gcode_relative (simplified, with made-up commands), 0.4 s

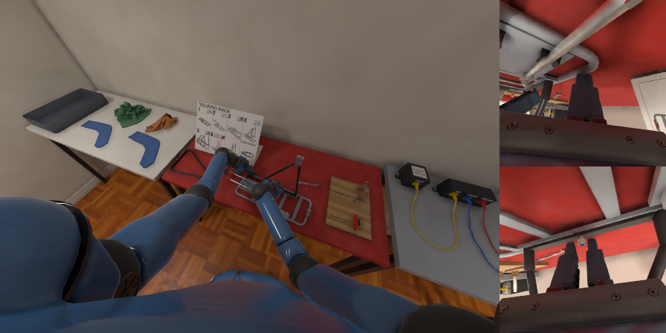R 594 -67 38, 61 -43 -67, 57 82 0, 16. L 668 89 28, 13 -69 -71, 98 18 0, 0. Base. Camera 103 13 805, 61 10 -78, 17 -99 0

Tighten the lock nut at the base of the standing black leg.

T1 G91 G1 X0.6 Y0.7 Z-0.7 A0.1 B0.3 C32.5 S15.8
T2 G91 G1 X0.0 Y0.0 Z0.0 A0.0 B0.0 C0.0 S0.2
